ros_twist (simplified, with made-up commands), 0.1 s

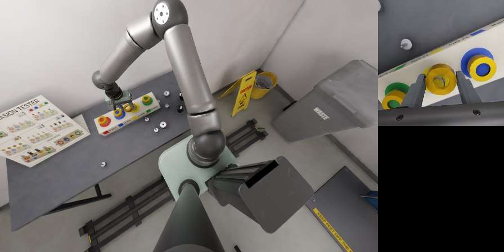R 480 224 117, 0 0 -100, 34 94 0, 47. Base. Camera -19 120 754, 31 -20 -93, -53 -85 0

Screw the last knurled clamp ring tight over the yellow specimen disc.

twist: {linear: {x: 0.052, y: -0.046, z: -0.006}, angular: {x: 0.01, y: 0.00, z: 1.42}}
gripper: {position: 0.035}
cmd_vel: {linear: {x: 0.000, y: 0.000}, angular: {z: 0.00}}
